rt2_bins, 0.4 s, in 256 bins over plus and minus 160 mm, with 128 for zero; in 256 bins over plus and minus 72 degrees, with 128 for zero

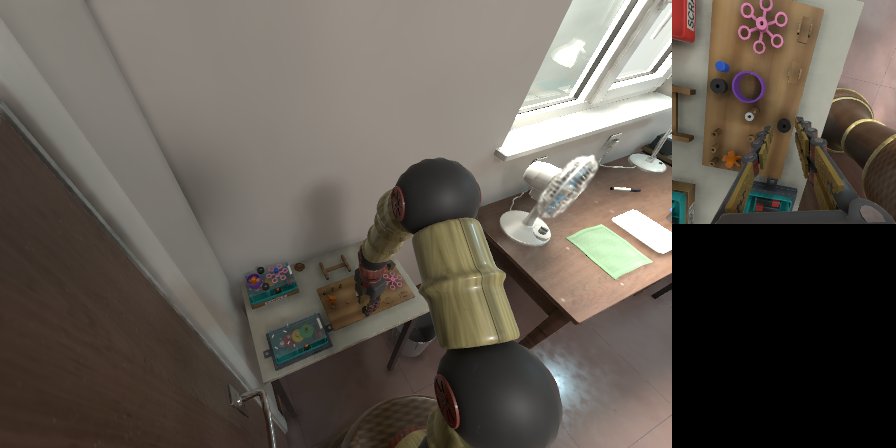R 497 -5 60, 0 0 -100, -88 -47 0, 36. Camera 55 178 978, 66 -12 -74, -17 -99 0

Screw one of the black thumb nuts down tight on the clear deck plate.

0 128 128 111 128 128 128 186
